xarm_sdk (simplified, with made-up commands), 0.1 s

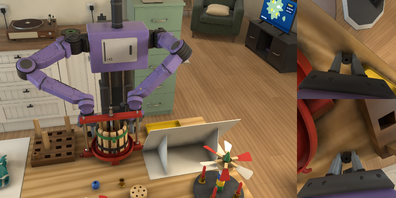R 380 -214 16, 0 0 -100, -31 -95 0, 30. L 391 35 15, 0 0 -100, -45 89 0, 31. Base. Camera 1557 -207 1019, -80 22 -56, 24 97 3
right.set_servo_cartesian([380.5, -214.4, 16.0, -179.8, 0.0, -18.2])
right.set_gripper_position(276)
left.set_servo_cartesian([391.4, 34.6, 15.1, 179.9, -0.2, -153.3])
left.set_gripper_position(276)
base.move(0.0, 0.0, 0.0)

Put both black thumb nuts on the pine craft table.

right.set_servo_cartesian([380.6, -214.5, 15.9, -179.8, 0.0, -18.2])
right.set_gripper_position(384)
left.set_servo_cartesian([390.5, 34.7, 16.0, 179.9, -0.2, -153.8])
left.set_gripper_position(376)
